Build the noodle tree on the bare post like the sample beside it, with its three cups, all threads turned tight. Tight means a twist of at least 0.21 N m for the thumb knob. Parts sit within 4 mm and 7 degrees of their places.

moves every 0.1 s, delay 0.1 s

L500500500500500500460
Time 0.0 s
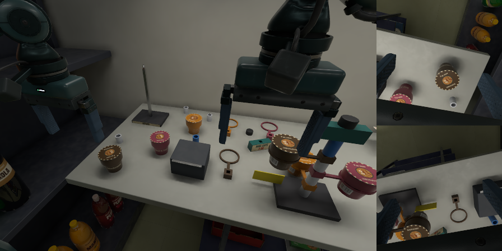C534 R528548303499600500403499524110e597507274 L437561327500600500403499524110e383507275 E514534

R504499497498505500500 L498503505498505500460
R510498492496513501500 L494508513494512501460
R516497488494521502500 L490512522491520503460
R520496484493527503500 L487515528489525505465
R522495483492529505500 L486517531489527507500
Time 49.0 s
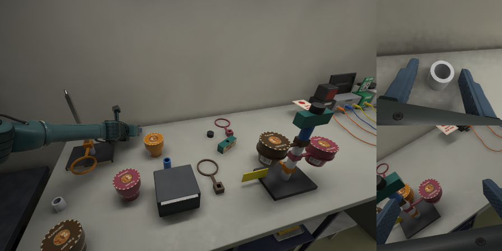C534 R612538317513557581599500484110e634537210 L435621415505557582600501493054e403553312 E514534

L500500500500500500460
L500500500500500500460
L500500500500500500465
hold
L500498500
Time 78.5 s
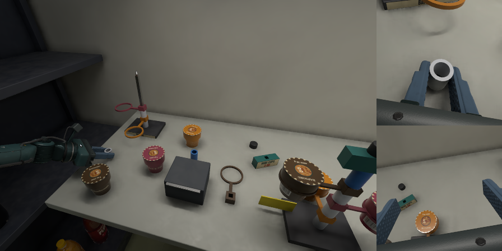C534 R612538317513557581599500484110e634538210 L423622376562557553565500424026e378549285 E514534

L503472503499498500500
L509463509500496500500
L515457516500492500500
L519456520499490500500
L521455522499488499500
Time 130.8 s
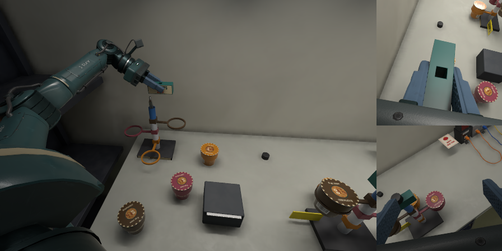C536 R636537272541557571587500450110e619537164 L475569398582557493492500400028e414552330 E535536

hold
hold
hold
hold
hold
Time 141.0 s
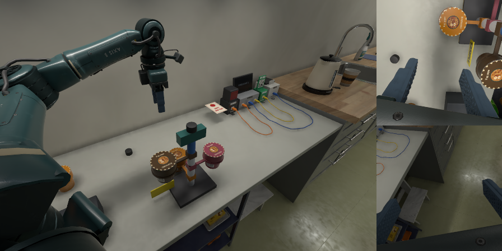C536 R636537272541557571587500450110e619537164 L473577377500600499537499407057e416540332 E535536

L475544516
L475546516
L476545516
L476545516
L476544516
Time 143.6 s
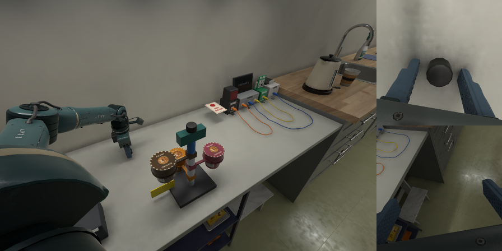C536 R636537272541557571587500450110e619537164 L429646394501600500538500408047e413559328 E535536

L500500500500500500460
L500500500500500500466
hold
L500493499
L501482498500502500500
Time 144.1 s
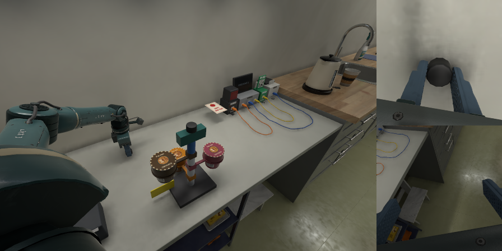C536 R636537272541557571587500450110e619537164 L429646394500600500538500408031e413559328 E535536

L503473495500507500500
L505470488500516500500
L508471483500523500500
L510474480500526500500
L511476479500527500500
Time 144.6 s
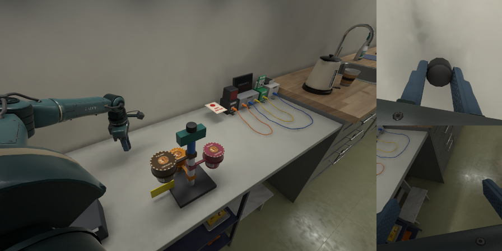C536 R636537272541557571587500450110e619537164 L432632389500600500512500401031e406552324 E535536

L510477479500527500500
L509479481500525500500
L507483485500520500500
L505489490499514500500
L502495496
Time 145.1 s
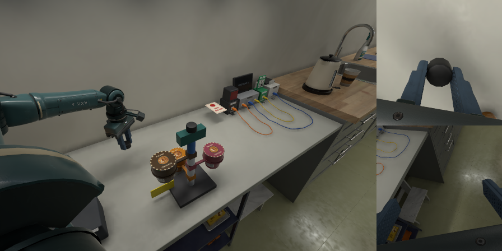C536 R636537272541557571587500450110e619537164 L437621379500600500468500405031e398547317 E535536

L501499499500501500500
hold
hold
B499500504
B496501516
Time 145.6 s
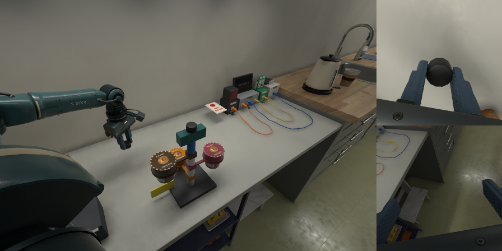C536 R636537272541557571587500450110e618537164 L437620378500600500465500406031e398546317 E535536

B491502532
B487502547
B484503558
B482503565
B481503566
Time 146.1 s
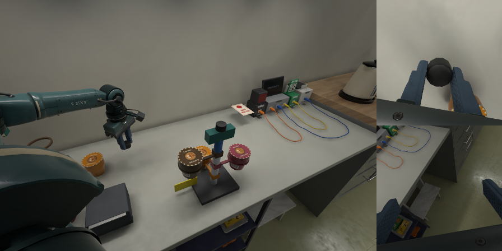C536 R636537272541557571587500450110e618537162 L437620378500600500465500406031e401546320 E535536

B482503563
B485502555
B489502544
B493501529
B497501513
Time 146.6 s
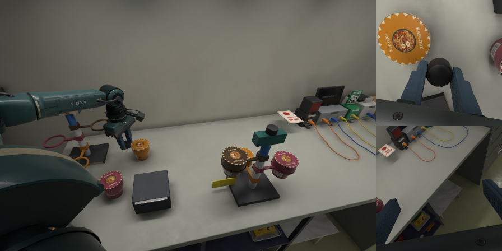C536 R636537272541557571587500450110e618537163 L437620378501600500465500406031e399546318 E535536

B500502510
B502505523
B502508542
B502511555
B503512560
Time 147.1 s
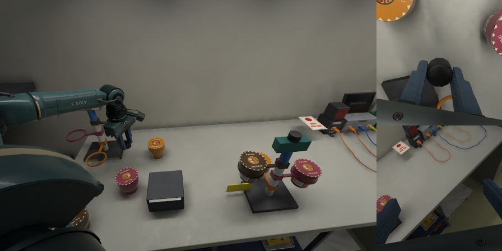C536 R636537272541557571587500450110e617537161 L437620378500600500465500406031e400546319 E535536

B503511558
B502510550
B502507536
B501504518
hold
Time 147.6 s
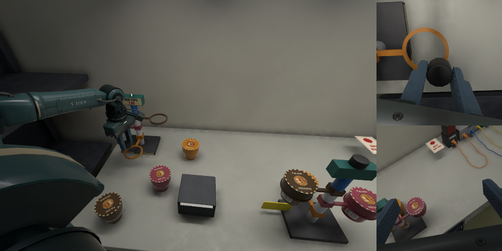C536 R637537272541557571587500450110e619536163 L438620378501600500465500406031e399546317 E535536

hold
hold
hold
hold
hold
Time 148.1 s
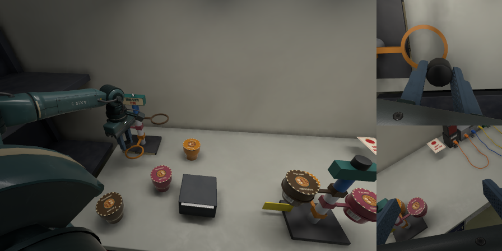C536 R636537272541557571587500450110e619537164 L437620378500600500465500406031e398546317 E535536

L501492502500492500500
L502483504500483500500
L502475507500476500500
L503472508499472500500
L503471508499470500500
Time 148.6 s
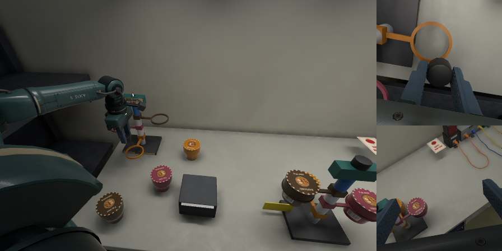C536 R636537272541557571587500450110e619537164 L438612380500600500493500400031e398546317 E535536

L503470508500470500500
L503469508500470500500
L503470508499470500500
L503471508499470500500
L503471508500470500500
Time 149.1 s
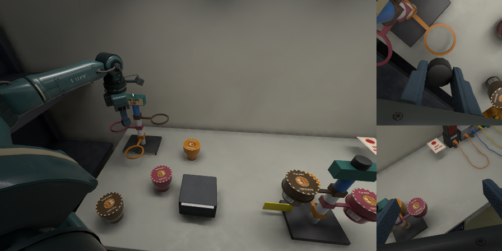C536 R636537272541557571587500450110e619537164 L440595385501600500549500413031e401545320 E535536

L503470508500470500500
L503470508499469500500
L504470508499470500500
L504471508500470501500
L503473507500470501500
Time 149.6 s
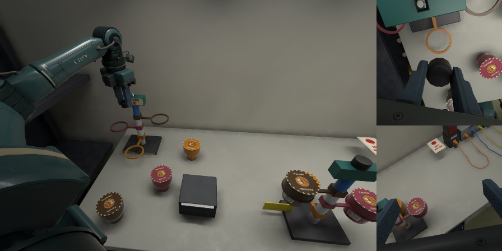C536 R636537272541557571587500450110e619537164 L442578389501600500589499454031e406544325 E535536

L503474508500470500500e513492509
L503478508500470500500e513491509
L503482508499469500500e513493508
L503488508499470500500
L504492508500470500500
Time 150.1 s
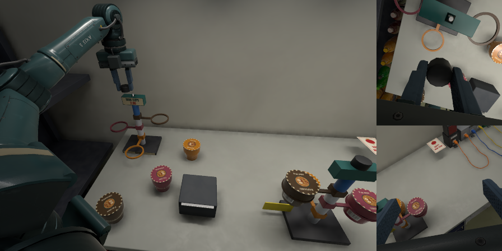C536 R636537272541557571587500450110e618537164 L444566394500600500599500510031e413540330 E535536

L503496508500470500500
L503500508500470500500
L504503508500470500500
L503505509500470500500
L503505508500470500500
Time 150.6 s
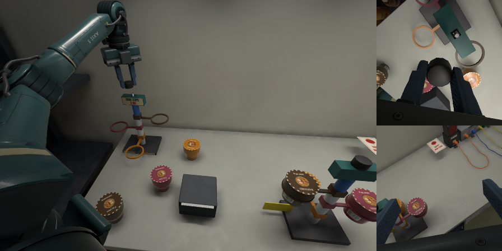C536 R636537272541557571587500450110e619537164 L446565398500600500577500563031e419539333 E535536

L503505508500470500500
L503505508499470500500
L504506508499470500500
L504506508500469500500
L503505508500470500500
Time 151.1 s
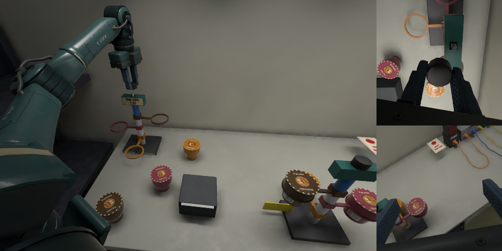C536 R636537272541557571587500450110e618537164 L447568402500600500530500595031e424540336 E535536

L503505508500470500500
L504505508500470500500
L504505508500470500500
L503505508500471499500
L502504507499475500500
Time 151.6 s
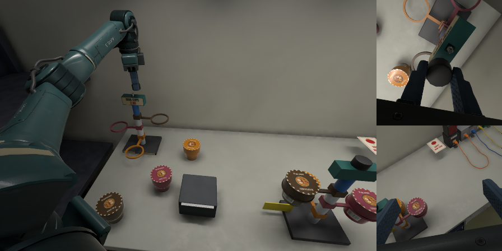C536 R636537272541557571587500450110e619537164 L449571407500600500473500596031e429540338 E535536

L502503505499480500500
L502501503500489500500
hold
L500500500
L500500500500500500500
L499500500
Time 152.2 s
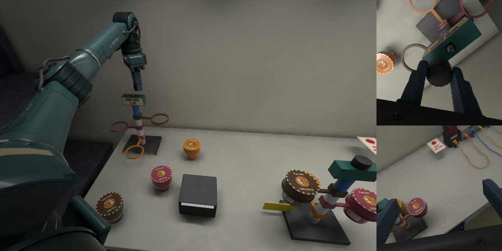C536 R636537272541557571587500450110e619537164 L450572409500600500450500587031e433540339 E535536

L494499499
L488499498
L486499498
L486500499
L492505499
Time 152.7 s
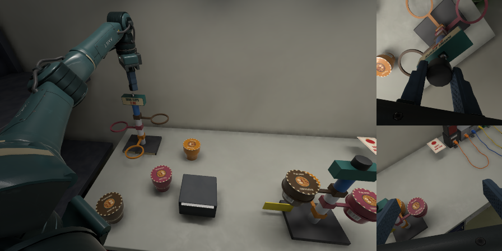C536 R636537272541557571587500450110e619537164 L445572408500600500450500587031e430540339 E535536

L498511500
L500514500
L500513500
L500508500
hold
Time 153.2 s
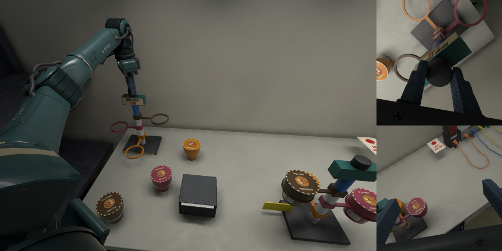C536 R636537272541557571587500450110e618537165 L444576408500600501450499587031e427542338 E535536

hold
hold
hold
L500501499500524500500
L500501499501549500500
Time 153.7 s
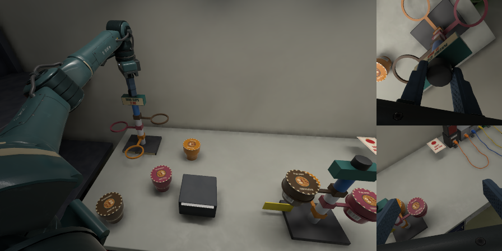C536 R636537272541557571587500450110e618537164 L444578408500600500455500589031e427543338 E535536

L500501499501557500500
L500501499501558501500
L500501499501558501500
L500501499501558500500
L499501499501558500500
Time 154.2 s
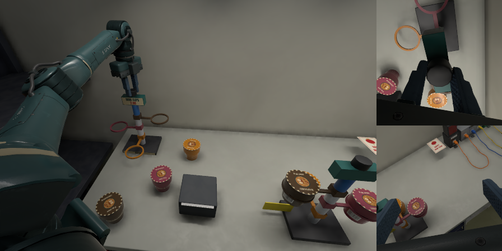C536 R636537272541557571587500450110e619537164 L444578408499600500557500583031e427542337 E535536

L499500499502559500500
L500500499502558500500
L500500500501559500500
L500500500501559500500
L500500500501558500500
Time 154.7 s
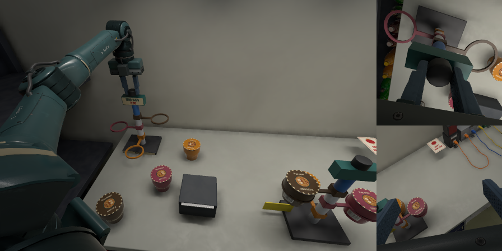C536 R636537272541557571587500450110e619537164 L443578408500600501599500486031e426542337 E535536

L500500500501558500500
L500500500501559500500
L500500500501558500500
L500500500501558501500
L501500500502557501500
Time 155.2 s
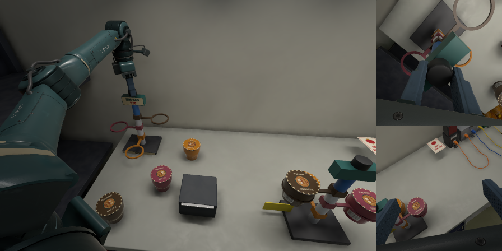C536 R636537272541557571587500450110e619537164 L443578408501600499532499405031e426541337 E535536

L501500500502558500500
L501499500501559500500
L501499500501558500500
L501499500502558500500
L501499499502558500500
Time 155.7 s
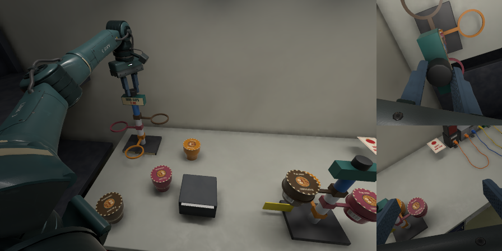C536 R636537272541557571587500450110e619537164 L443578408500600499431499428031e427540337 E535536

L501499499501558499500
L501499499501553499500
L501499499501533499500
L501499499500512499500
hold
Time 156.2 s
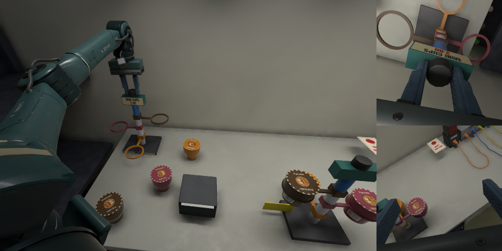C536 R636537272541557571587500450110e619537164 L443578408499600500400499504031e426540337 E535536

hold
L501499499500500499511
hold
hold
L500500500500499500500
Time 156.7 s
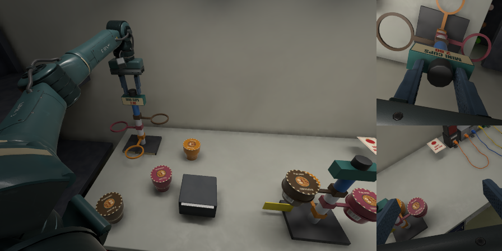C536 R636537272541557571587500450110e619537164 L444578408500600500400500506042e426540337 E535536

L500500500500495500500
L500499500499475500500
L499499500499454500500
L500499500499444500500
L499500500499442499500
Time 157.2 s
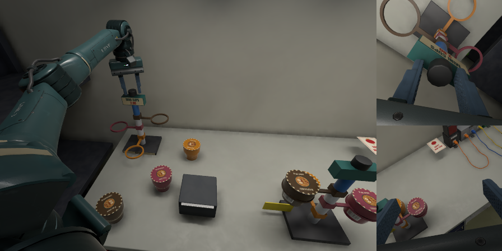C536 R636537272541557571587500450110e618537164 L444578408500600500409500459042e427540337 E535536

L499500500500442499500e496498499
L499500500499442500500
L500500500499443500500
L501500500499442500500
L500500500499442500500
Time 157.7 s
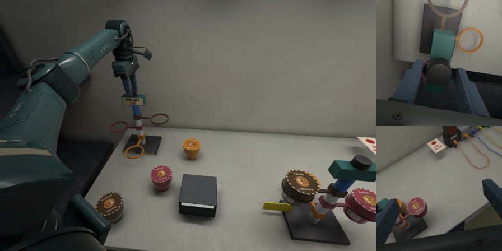C536 R636537272541557571587500450110e618537164 L443578408500600500496500400042e426540337 E535536

L500500499499441499500
L500500499499441499500
L500500500499442500500
L500500500499442500500
L500500500499442500500
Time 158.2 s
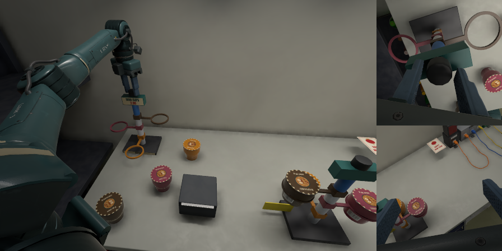C536 R636537272541557571587500450110e619537164 L443578408500600500588500452042e426541337 E535536

L500500500499442500500
L501500500499441500500
L501500500499442500500
L500500500499443500500
L500500500499442500500
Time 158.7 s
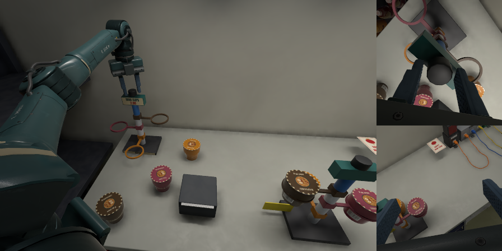C536 R636537272541557571587500450110e619537164 L444577408500600500582500557042e426541337 E535536

L500500500499441500500
L500500500499442499500
L500500500499442499500
L500500500499442500500
L500500500499442500500
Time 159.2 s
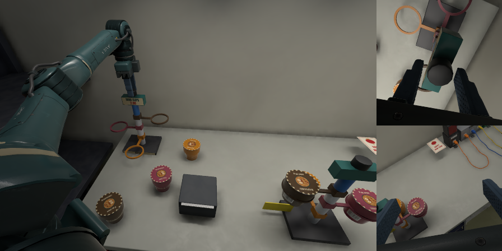C536 R636537272541557571587500450110e619537164 L444577408500600500485500599042e427542337 E535536

L500500500499443500500
L500500500499447500500
L500500501500466500500
hold
hold
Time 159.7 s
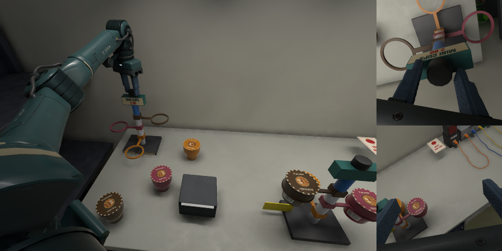C536 R636537272541557571587500450110e619537164 L444577408500600500416500554042e427543338 E535536

hold
L500500500500500500460
L500500500500500500460
L500500500500500500460
L500500500500500500468
hold
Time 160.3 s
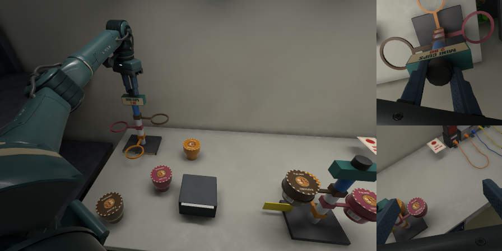C536 R636537272541557571587500450110e619537164 L444577408500600500416500554031e427543338 E535536

hold
L501500499500513500500
L501500499500537500500
L500500499500553500500
L500500499501558500500
L500500499501559500500
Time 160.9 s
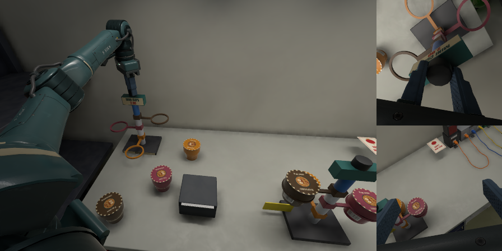C536 R636537272541557571587500450110e619537164 L444578408500600500449500586031e427542338 E535536

L500500499501559500500
L500500499502558500500
L500500499502559500500
L500500499502560500500
L500500500502558500500
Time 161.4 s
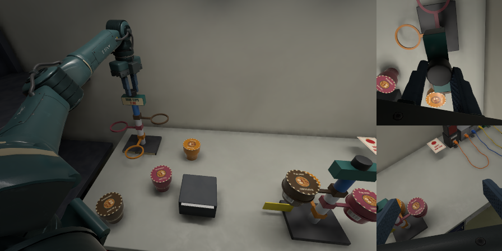C536 R636537272541557571587500450110e619537164 L444578408500600499555501584031e427542337 E535536

L500500500502558499500
L500500499502558499500
L500500499501559499500
L500500499501560499500
L500500499501558500500
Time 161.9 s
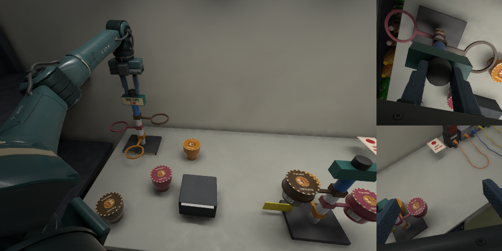C536 R636537272541557571587500450110e619537164 L444578408499600500599501488031e426541337 E535536

L500500499501559500500
L500500499501559500500
L500500500501559500500
L500500500501559501500
L500500500502559501500
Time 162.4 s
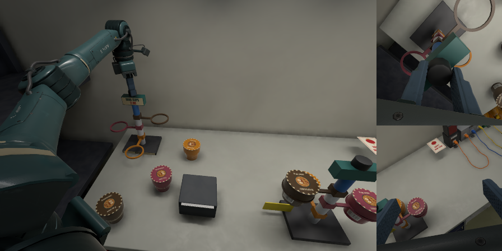C536 R636537272541557571587500450110e619537164 L443578408501600500534500406031e426541337 E535536

L500500500502559500500
L500500500502558500500
L500500500502558500500
L501500500502559500500
L501500500502558499500
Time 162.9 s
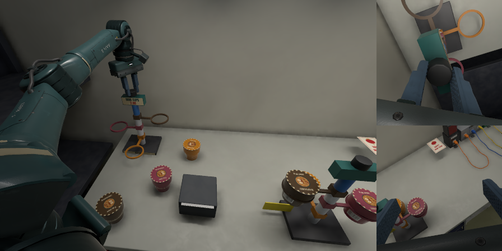C536 R636537272541557571587500450110e619537164 L443578408500600499431499428031e427540337 E535536

L501500500501559499500
L501500500501545499500
L501500500501522499500
hold
hold
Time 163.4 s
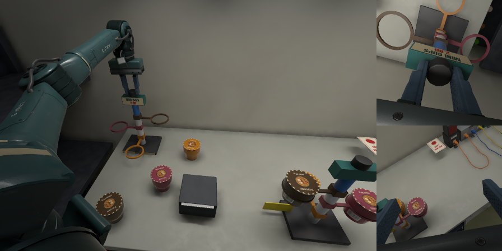C536 R636537272541557571587500450110e619537164 L444578408499600500400499504031e427540337 E535536

L501500500500500499512
hold
hold
hold
hold
hold
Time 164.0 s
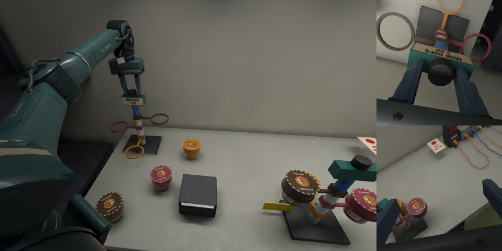C536 R636537272541557571587500450110e618537164 L444578408500600500400500505043e427540337 E535536

L499500500500496500500
L499500500500475500500
L499500500499454500500
L499500500499445500500e499497499
L500501500499443500500
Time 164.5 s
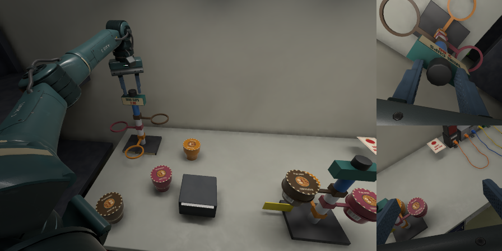C536 R636537272541557571587500450110e619537164 L444578408500600500409500459043e427540337 E535536

L500500500499443499500
L500500500499442499500
L500500500499442500500
L500500499499443500500
L500500499499443500500
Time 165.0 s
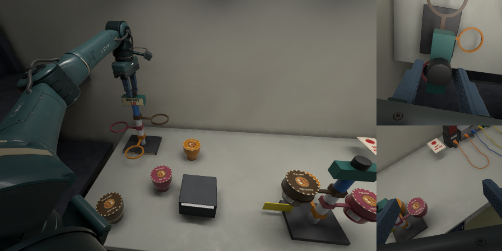C536 R636537272541557571587500450110e618537164 L443578408500600500494500400043e426540337 E535536

L499500500499443500500
L500500500499443500500
L501500500499442500500
L500500500500443500500
L500500500500443500500
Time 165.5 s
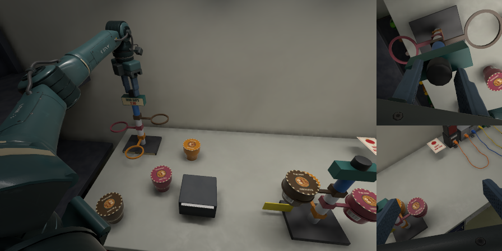C536 R636537272541557571587500450110e618537164 L443578408500600500586500449043e426541337 E535536

L500500499499442499500
L501500499499443499500
L500500500499443500500
L500500500499442500500
L500500500499443500500
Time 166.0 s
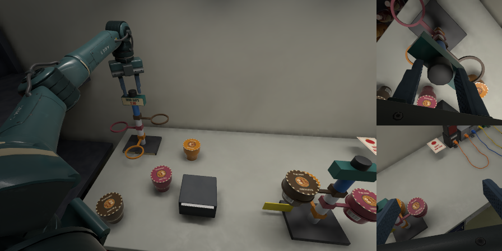C536 R636537272541557571587500450110e618537164 L443578408500600501585500553043e426542337 E535536

L500500500499443499500
L501500500499443499500
L500500500499443500500
L500500501499443500500
L500500501499447500500
